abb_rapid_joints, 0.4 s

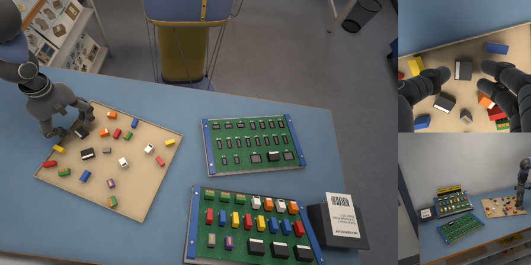R joints 131 55 -136 118 -71 14 12, 653 -411 59, 0 -1 -100, -70 72 -1, 39, tips 0 -31 177, 15 30 179, -15 30 179. Torso joints 593. Camera 986 -111 657, -42 13 -90, 12 99 9
MoveAbsJ [130.6,55.4,-136.1,117.8,-70.6,13.5,11.6], vmax, fine, tool0;
g_MoveTo 38.7;
Set_thumb [0.0,-31.3,176.9];
Set_index [15.2,30.3,178.7];
Set_middle [-15.2,29.5,178.7];
Set_torso [592.8];

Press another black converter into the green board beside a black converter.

MoveAbsJ [130.5,55.3,-136.0,117.8,-70.6,13.5,11.7], vmax, fine, tool0;
g_MoveTo 38.8;
Set_thumb [0.0,-31.1,176.8];
Set_index [15.2,30.4,178.6];
Set_middle [-15.2,29.6,178.7];
